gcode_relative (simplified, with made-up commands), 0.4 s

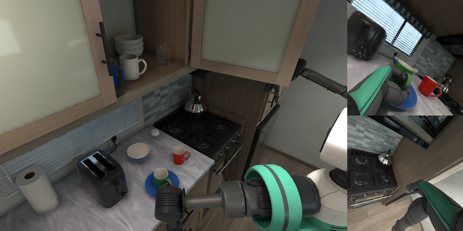R 584 -81 469, 0 0 -100, 100 0 0, 96, tips 15 -12 123, 21 106 124, 4 106 125, -13 107 122, -28 104 102. L 355 477 56, 88 -43 -20, -47 -84 -29, 7, tips 16 -38 122, 24 -60 125, 6 -61 125, -10 -43 56, -22 -42 51. Camera -325 522 983, 82 -7 -56, -8 -100 0

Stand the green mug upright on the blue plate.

T2 G91 G1 X-0.8 Y-1.8 Z-0.1 A-1.3 B0.9 C1.8 S14.0
T2 M100 (thumb) -0.8 2.9 0.1
T2 M100 (index) 0.3 -4.9 -0.5
T2 M100 (middle) 0.3 -3.8 -0.1
